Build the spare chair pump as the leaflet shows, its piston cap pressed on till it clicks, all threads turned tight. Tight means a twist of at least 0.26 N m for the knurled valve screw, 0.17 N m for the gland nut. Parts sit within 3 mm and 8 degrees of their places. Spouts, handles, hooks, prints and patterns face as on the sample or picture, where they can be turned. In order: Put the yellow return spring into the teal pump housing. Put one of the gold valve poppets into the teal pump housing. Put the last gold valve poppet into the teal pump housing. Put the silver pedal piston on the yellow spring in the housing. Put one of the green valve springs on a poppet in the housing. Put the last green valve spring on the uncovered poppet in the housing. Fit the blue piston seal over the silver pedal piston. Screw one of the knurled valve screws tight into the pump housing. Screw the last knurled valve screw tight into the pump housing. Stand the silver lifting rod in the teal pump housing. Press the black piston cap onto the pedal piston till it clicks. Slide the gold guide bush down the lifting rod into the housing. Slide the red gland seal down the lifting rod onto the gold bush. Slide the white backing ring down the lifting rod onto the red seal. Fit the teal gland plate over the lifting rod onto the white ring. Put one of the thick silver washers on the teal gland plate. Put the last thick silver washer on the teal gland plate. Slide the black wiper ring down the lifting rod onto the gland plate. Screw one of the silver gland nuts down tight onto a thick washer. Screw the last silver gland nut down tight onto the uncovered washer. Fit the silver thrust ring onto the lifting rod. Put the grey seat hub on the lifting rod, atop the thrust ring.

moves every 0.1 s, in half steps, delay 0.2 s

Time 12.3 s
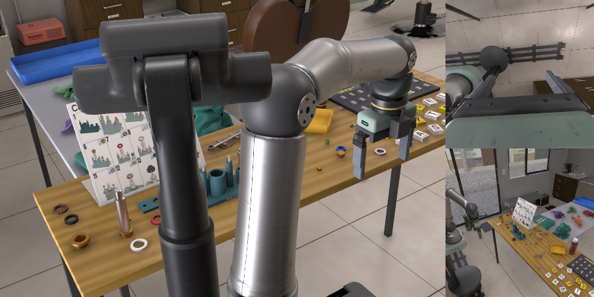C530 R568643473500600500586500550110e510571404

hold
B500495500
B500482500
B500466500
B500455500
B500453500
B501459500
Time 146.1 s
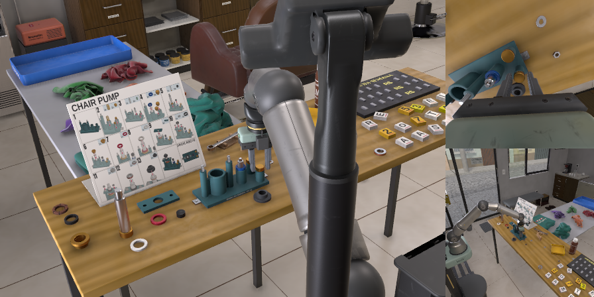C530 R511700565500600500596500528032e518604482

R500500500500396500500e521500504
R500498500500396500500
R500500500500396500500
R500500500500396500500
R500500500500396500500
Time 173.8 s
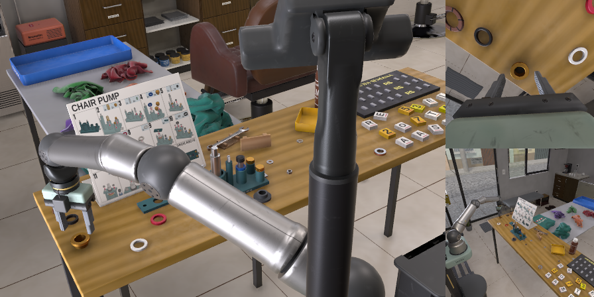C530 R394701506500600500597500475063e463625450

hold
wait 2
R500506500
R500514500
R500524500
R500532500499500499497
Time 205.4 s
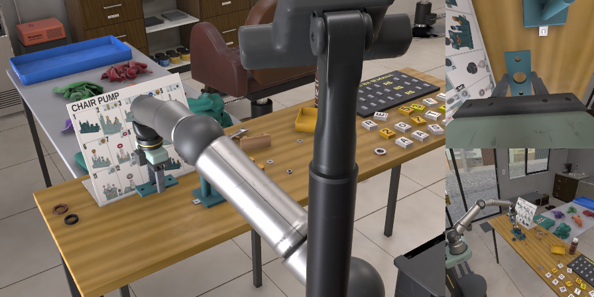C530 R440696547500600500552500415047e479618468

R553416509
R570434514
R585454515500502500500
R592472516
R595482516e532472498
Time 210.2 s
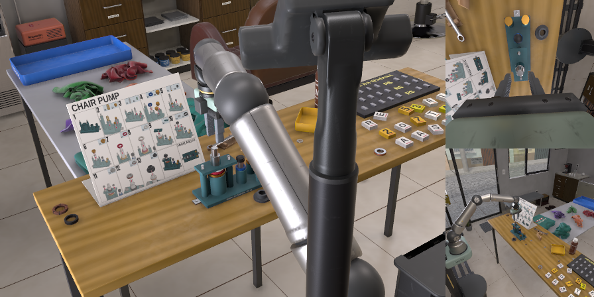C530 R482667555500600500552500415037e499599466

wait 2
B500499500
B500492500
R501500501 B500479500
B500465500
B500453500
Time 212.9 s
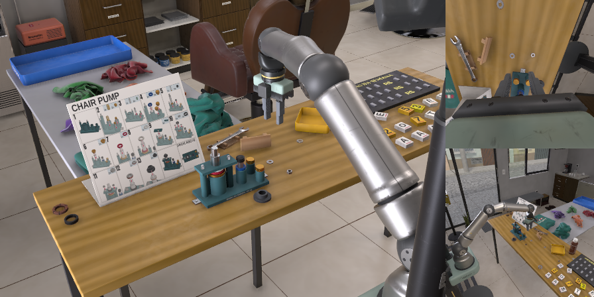C530 R522673586500600500570500428037e542603497

R492580526500470500500
R495598517500480500500
R497594509500490500500
R497578503500496500500
R499554501501498501500
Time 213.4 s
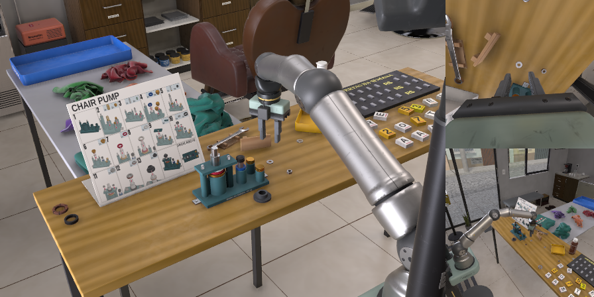C530 R520695592500600499586499449037e541615506

R500532500
R500514500
hold
hold
hold
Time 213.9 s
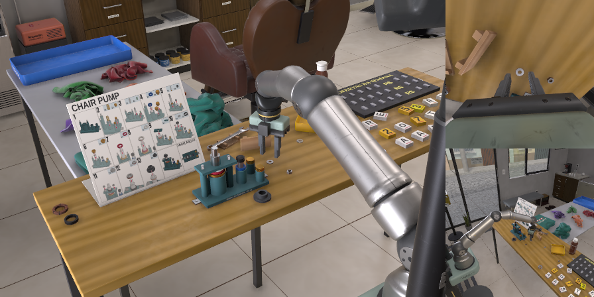C530 R520706592500600500587500451037e539620508

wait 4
R499500499
hold
hold
hold
R500506500
R500514500
R499524499
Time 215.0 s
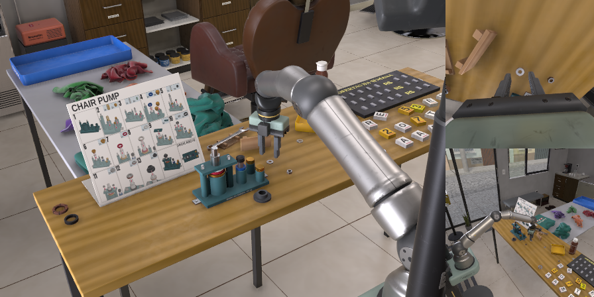C530 R520706592500600500587500450037e539620508

R500528497499500499497
R501524499
R500516500
R500508500
hold
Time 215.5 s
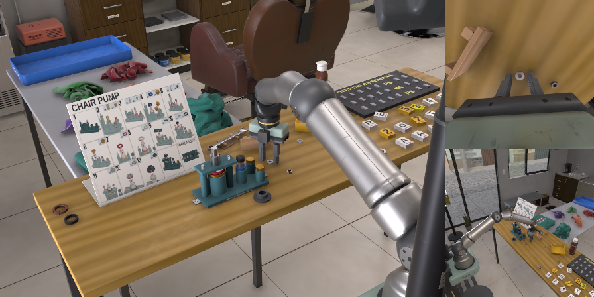C530 R520712592500600499587499450034e539622509

hold
R500502500500500500466
hold
hold
hold
R500498500
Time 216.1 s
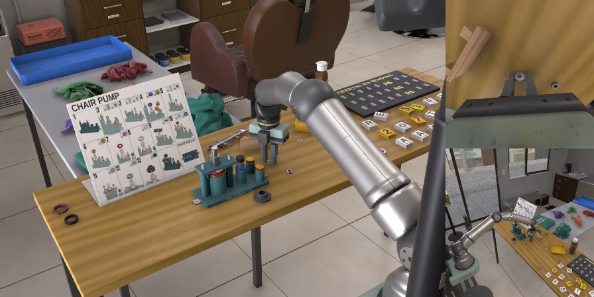C530 R520712592500600500587500451020e538622509

R500490500
R499472499
R494452494
R484436485
R472426471
R461428457
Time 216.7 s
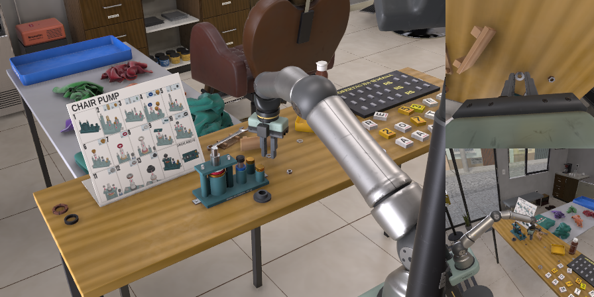C530 R519704591500600500587500451020e539620508

R452438446
R445448439
R440454435e476464444
R439460434
R439464434
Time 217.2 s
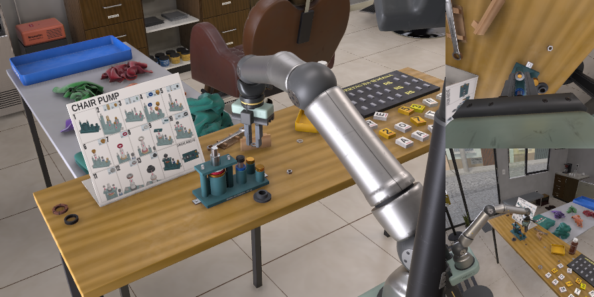C530 R506687578500600500587500451020e536607496

R446470440
R452478449
R465490461
R480502478
R490506490
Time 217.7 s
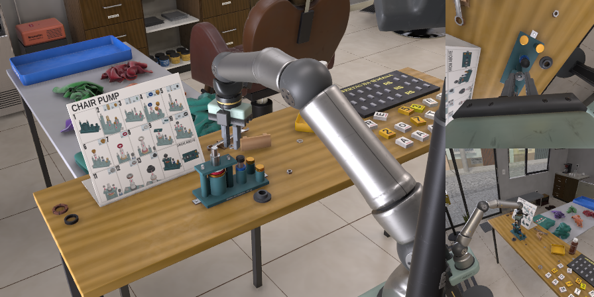C530 R491679562500600500587500451020e531600483

R496506496
hold
hold
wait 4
R500508500
R501518499
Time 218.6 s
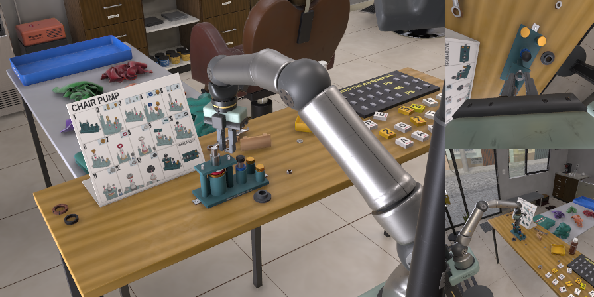C530 R489680559500600499587500451020e530600482

R501524499
R500522497
R499520499501500501500
R500516500
R500508500
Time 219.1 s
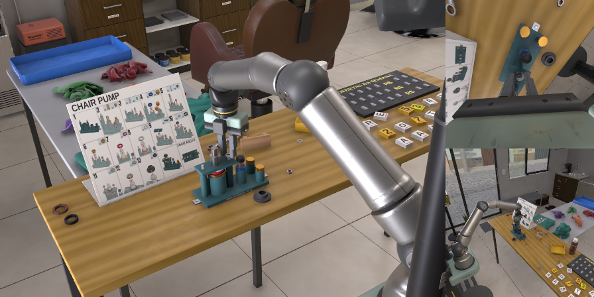C530 R489684559500600499587500450020e529600482

hold
hold
R500500500500500500511
hold
hold
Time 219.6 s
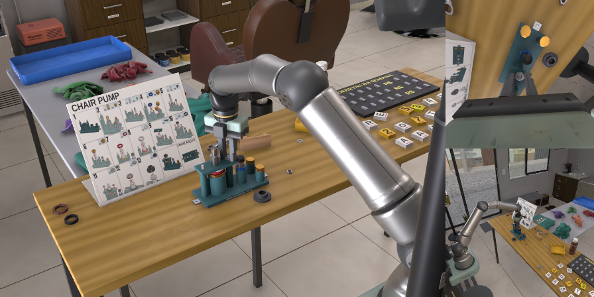C530 R489686559500600500587500450020e529601482

hold
R500494500
R500484500
R509474511501496499500
R525468529503490497500
R545478551503484497500
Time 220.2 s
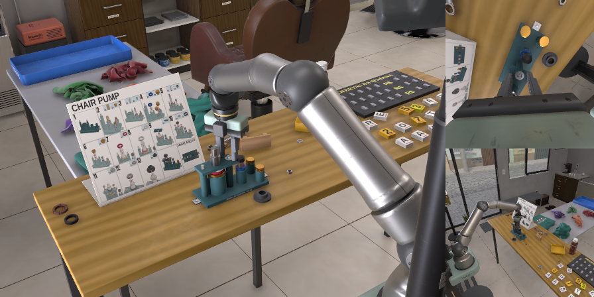C530 R489685559500600500587500450031e529600482

R561496569504476498500
R570514580507472498503
R570522580508472497500
R568526582508472497500
R568532582507472498500
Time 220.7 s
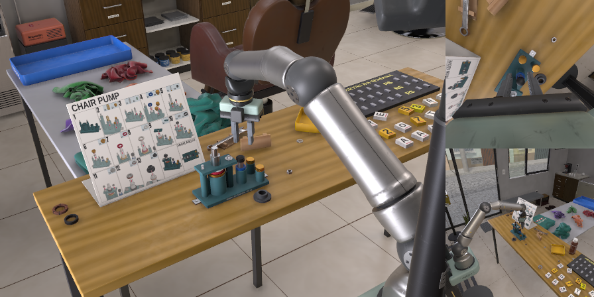C530 R502682574501600504594500467034e535602490

R570532580508474500500
R570532580508474500500
R568532579508472500503
R568534579508472500500
R568534579507474501500
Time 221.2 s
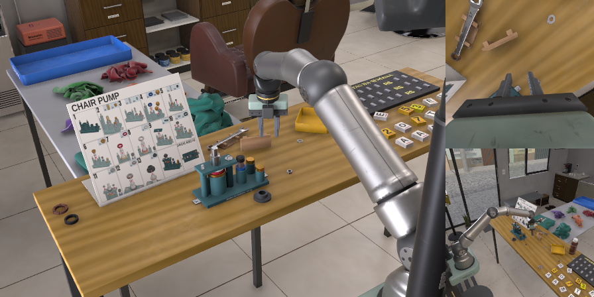C530 R522690596501599512600500492034e543610504

R568536579507474501500
R563536573507476501500
R552534561507478501500
R538530544504484501500
R522524526503492500500
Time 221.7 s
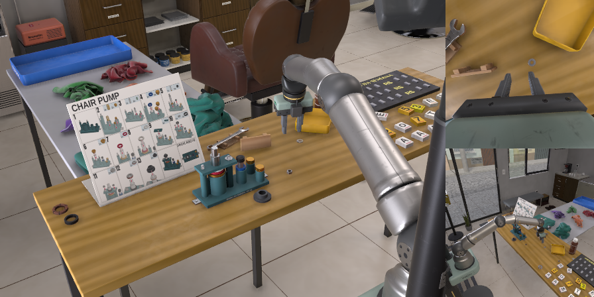C530 R541699617497598518598500518037e556625519

R510514512503496500500
R502506504
hold
hold
hold
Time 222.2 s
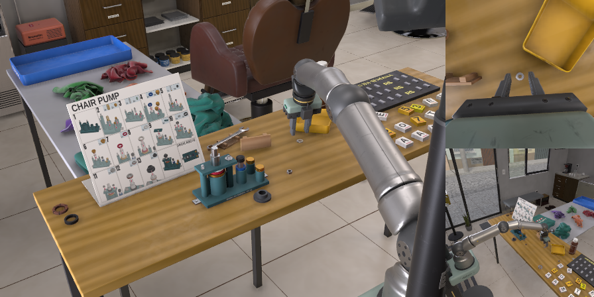C530 R547705624494598520596500526037e561633524

hold
R500506500
R500512500
R500524497
R500530497500500500497
R499526499
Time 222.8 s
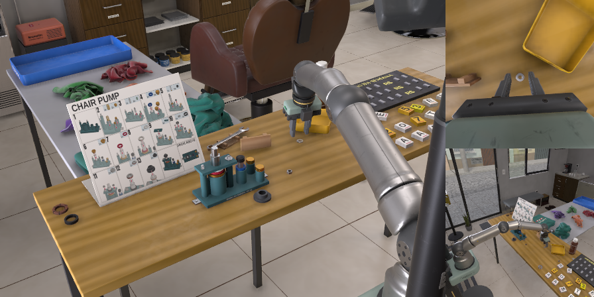C530 R546707624495598520597500526037e561633524

R500516500
R500508500
hold
hold
R500502500500500500466
hold
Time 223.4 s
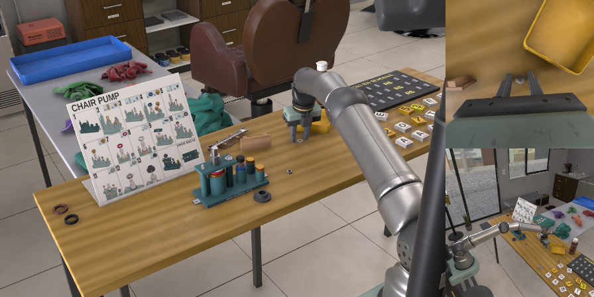C530 R546711624494598520597500526034e561635524

hold
hold
R500496500
R499486499
R488470489500494500500
R472456474500486500500e481456479
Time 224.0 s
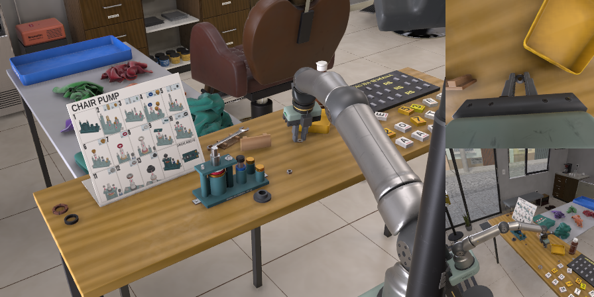C530 R546711624494598520597500526018e561634524

R457442459500478500500
R445434445499474499500
R440432438499470499500
R436434436500468500500
R436436436500468500500
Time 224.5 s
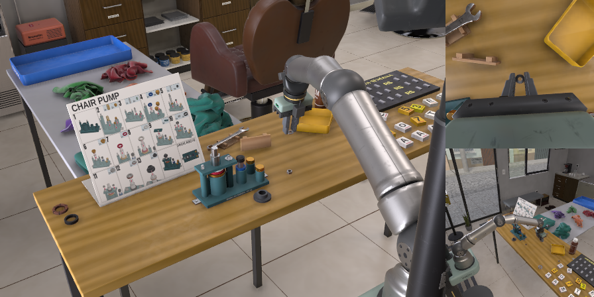C530 R536696613491598519590500543018e556621517

R436438436497468500500
R435440435497468500500
R433442434500468500500
R432446432500466500500
R430450431500466500500
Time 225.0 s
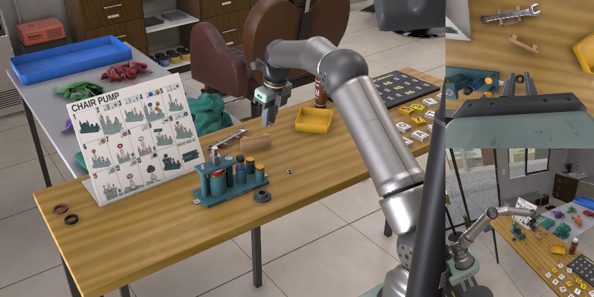C530 R518679596486598515573500569018e553604504

R429454430499466501500
R427458425497464500500
R426466427499462499500
R425472425500462500500
R425480425500464500500
